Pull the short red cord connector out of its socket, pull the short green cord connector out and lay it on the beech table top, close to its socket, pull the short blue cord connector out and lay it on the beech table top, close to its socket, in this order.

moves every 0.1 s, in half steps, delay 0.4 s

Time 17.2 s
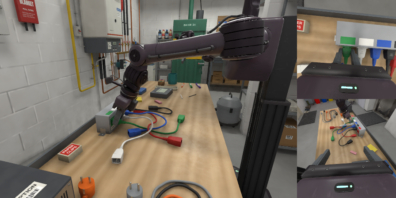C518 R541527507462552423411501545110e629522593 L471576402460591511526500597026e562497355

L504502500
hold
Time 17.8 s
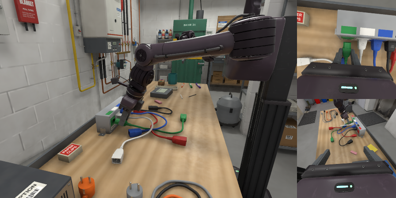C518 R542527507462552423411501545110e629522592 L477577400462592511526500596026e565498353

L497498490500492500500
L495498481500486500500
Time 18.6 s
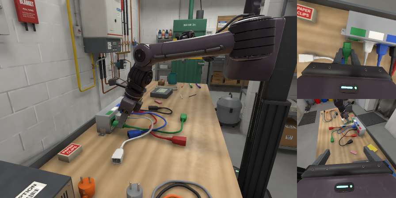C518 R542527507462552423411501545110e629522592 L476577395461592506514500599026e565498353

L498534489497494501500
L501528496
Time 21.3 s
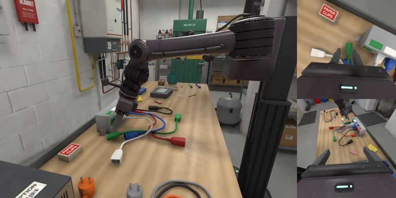C518 R542527507462552423411501545110e629522592 L472571385460592497492500600037e565497353

L524496599500524500500
L523498597500524500500
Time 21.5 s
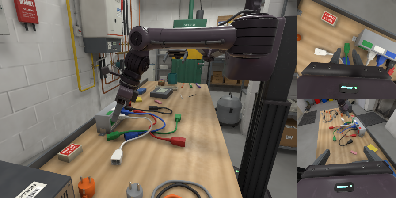C518 R542527507462552423411501545110e629522592 L473563388460592498495500600037e565496353

L518512586500522500500
L511530571501518498500
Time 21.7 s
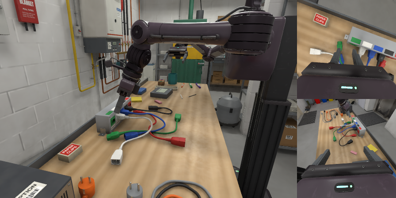C518 R542527507462552423411501545110e629522592 L475560398461592501503500600037e563494355

L504544545501512498500
L497548520
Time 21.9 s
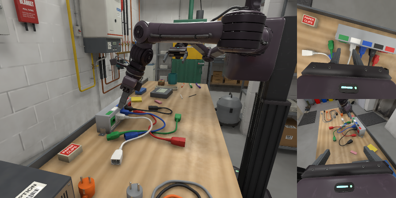C518 R542527507462552423411501545110e629522592 L477560409461592505512500599037e560494357

L493544506
L494536500
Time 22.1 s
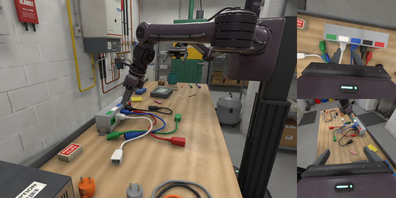C518 R542527507462552423411501545110e629522592 L479561418461592508521501598037e556494360

L496528500
L497522501
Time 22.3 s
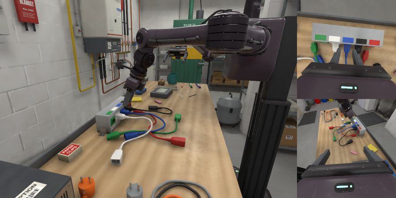C518 R542527507462552423411501545110e629522592 L479564423462592509525500597037e554495362

L501512503
hold
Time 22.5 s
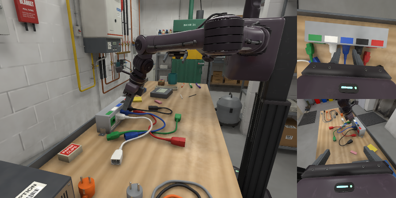C518 R542527507462552423411501545110e629522592 L478571425463592510526500597037e553496363

hold
hold
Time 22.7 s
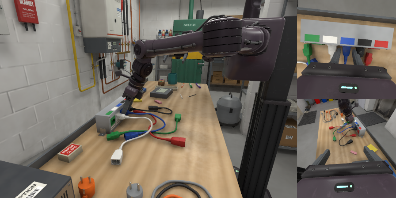C518 R542527507462552423411501545110e629522592 L477574425463592510526500597037e552497364

L501498498
L499498497500500500463
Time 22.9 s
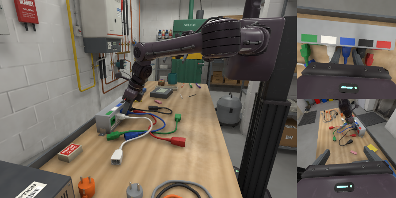C518 R542527507462552423411501545110e629522592 L477576425463592510526500597037e552498364

L501500498
hold
hold
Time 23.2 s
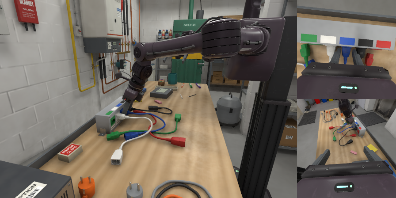C518 R542527507462552423411501545110e629522592 L477576425463592510526500597037e552498364

hold
hold
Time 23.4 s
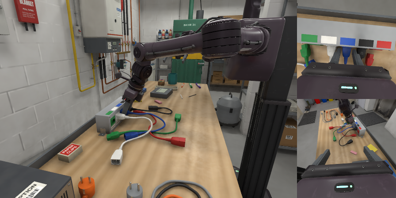C518 R542527507462552423411501545110e629522592 L477576425463592510526500597037e552498364

hold
L504498500
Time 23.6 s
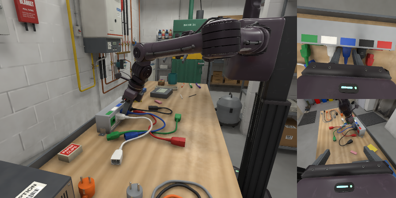C518 R542527507462552423411501545110e629522592 L477576425463592510526500597037e552498364

L509498499
L514498497
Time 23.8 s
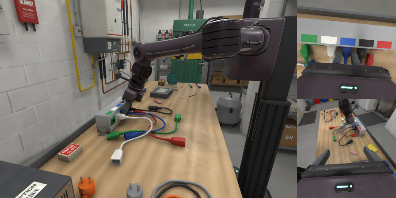C518 R542527507462552423411501545110e629522592 L477576425463592510526500597026e552498364

L521496495
L526496493
L533496491
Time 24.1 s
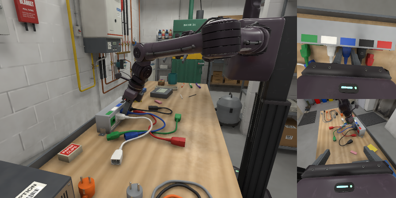C518 R542527507462552423411501545110e629522592 L477576425463592510526500597026e552498364

L542496491
L542496491
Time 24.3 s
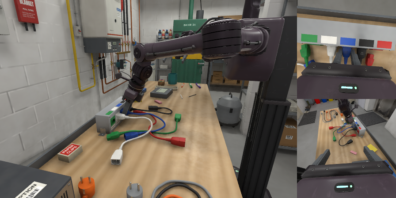C518 R542527507462552423411501545110e629522592 L477577425462592510526500597026e553498363

L529496492500500500500
L519502495
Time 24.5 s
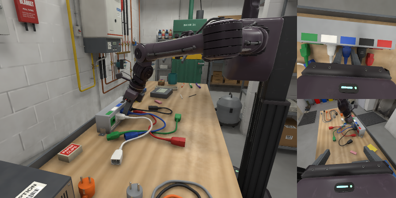C518 R541527507462552423411501545110e629522593 L478577424462592510526500597026e554498362

hold
L504500500
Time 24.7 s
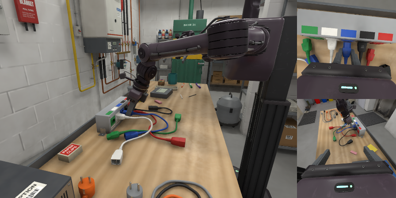C518 R543527507462552423411500545110e629522593 L483576423462592510526500597026e556498360

hold
L504496500
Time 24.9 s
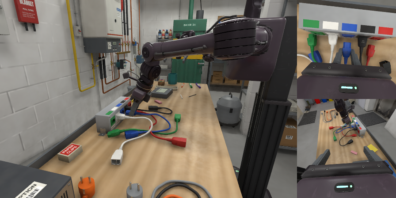C518 R543527507462552423411500545110e629522592 L486576422462592510526500597026e558498359

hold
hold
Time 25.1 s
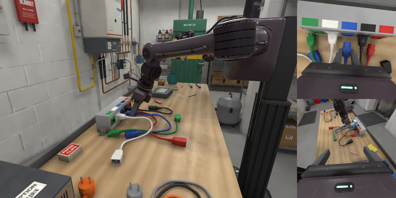C518 R542527507462552423411501545110e629522592 L486576422462592510526500597026e558498358

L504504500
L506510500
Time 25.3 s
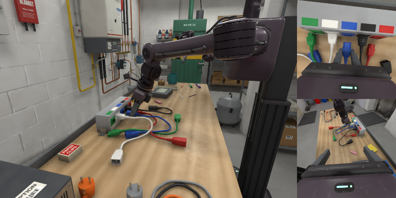C518 R542527507462552423411501545110e629522592 L486576422463592510526500597026e558498358

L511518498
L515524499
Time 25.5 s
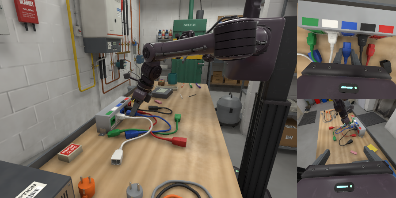C518 R542527507462552423411501545110e629522592 L486576422462592510526500597026e558498358

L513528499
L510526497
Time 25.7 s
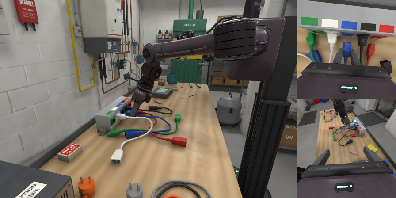C518 R542527507462552423411501545110e629522592 L486577422463592510526500597026e558498358

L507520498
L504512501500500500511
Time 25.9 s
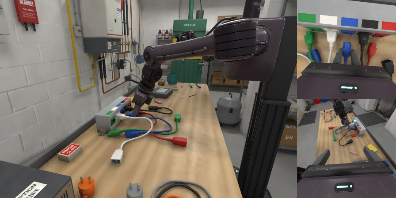C518 R542527507462552423411501545110e629522592 L488580422463592510526500597026e558499358

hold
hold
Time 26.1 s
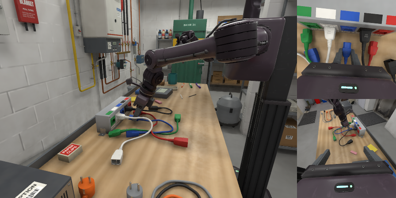C518 R542527507462552423411501545110e629522592 L489583422463592510526500597026e559499358

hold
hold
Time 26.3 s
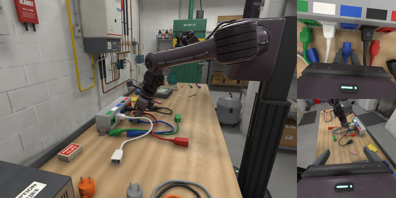C518 R542527507462552423411501545110e629522592 L489585422463592510526500597026e559500358

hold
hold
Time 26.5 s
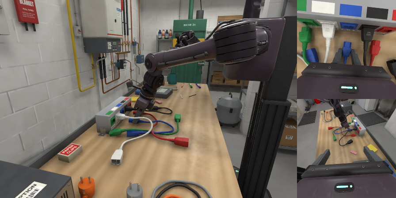C518 R542527507462552423411501545110e629522592 L489585422463592510526500597035e559500358

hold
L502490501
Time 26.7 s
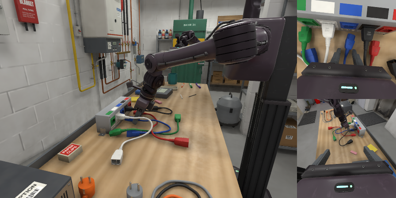C518 R542527507462552423411501545110e629522592 L489585422463592510526500597037e559500358

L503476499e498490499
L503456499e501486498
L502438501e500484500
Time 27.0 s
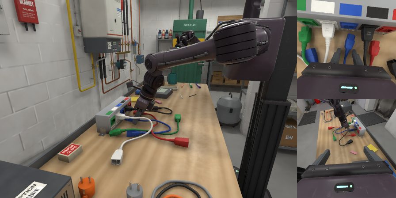C518 R542527507462552423411501545110e629522592 L489585422463592510526500597037e559500358

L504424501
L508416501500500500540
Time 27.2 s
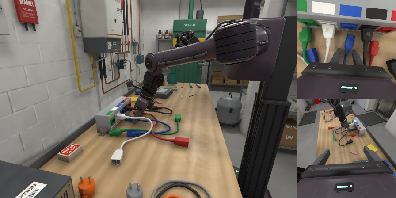C518 R542527507462552423411501545110e629522592 L489584422463592510526500597037e559500358

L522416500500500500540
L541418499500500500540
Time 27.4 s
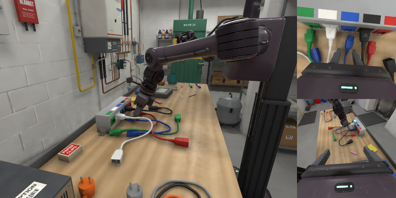C518 R542527507462552423411501545110e629522592 L489579422463592510526500597037e559498357

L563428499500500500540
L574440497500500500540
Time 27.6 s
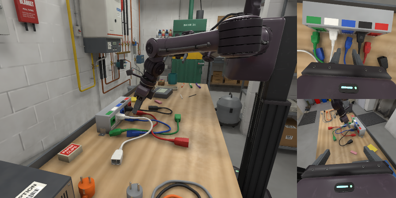C518 R542527507462552423411501545110e629522592 L489570422462592510526500597037e560497357

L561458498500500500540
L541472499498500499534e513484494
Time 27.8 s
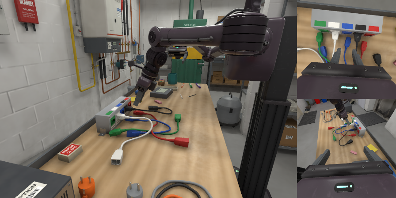C518 R542527507462552423411501545110e629522592 L491563422462592510526500597037e562495356

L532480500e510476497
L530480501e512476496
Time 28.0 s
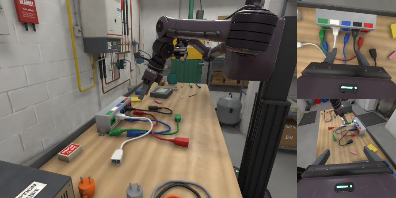C518 R542527507462552423411501545110e629522592 L500554421462592510526500597069e565494354

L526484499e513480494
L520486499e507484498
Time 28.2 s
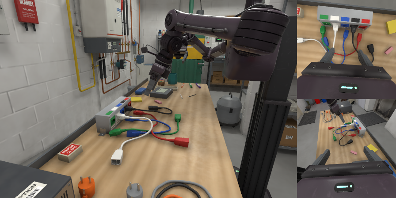C518 R543527507462552423411501545110e629522592 L506549421462592510526500597077e568494352

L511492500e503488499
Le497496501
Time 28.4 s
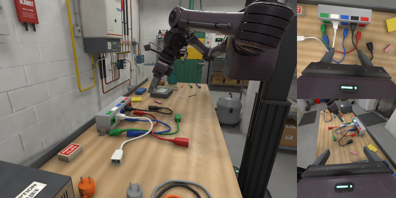C518 R542527507462552423411501545110e629522592 L509548421462592510526501597077e569491351

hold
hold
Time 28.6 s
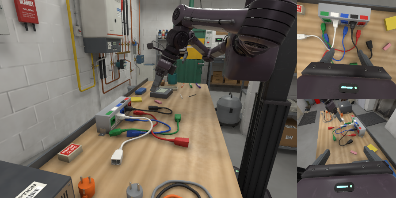C518 R542527507462552423411501545110e628523592 L511546421462592510526501597079e571490350

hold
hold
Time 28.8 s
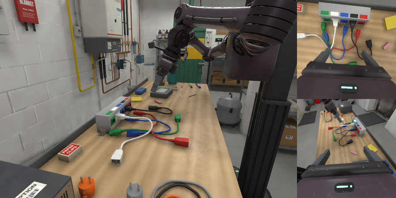C518 R542527507462552423411501545110e629522592 L512545421462592510526501597108e572489350

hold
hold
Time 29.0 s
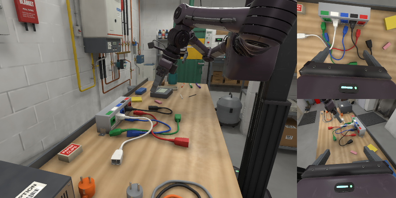C518 R542527507462552423411501545110e628523592 L511546421462592510526501597110e571489350

hold
hold
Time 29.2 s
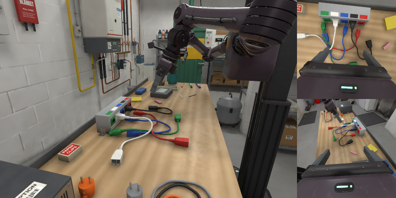C518 R542527507462552423411501545110e628523592 L512545421462592510526501597110e571489350

hold
hold
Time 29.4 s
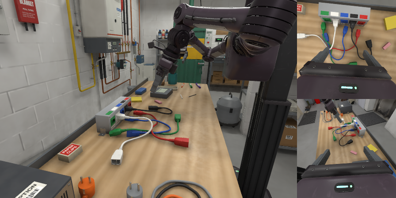C518 R542527507462552423411501545110e628523592 L512545421462592510526501597110e571489350

hold
hold
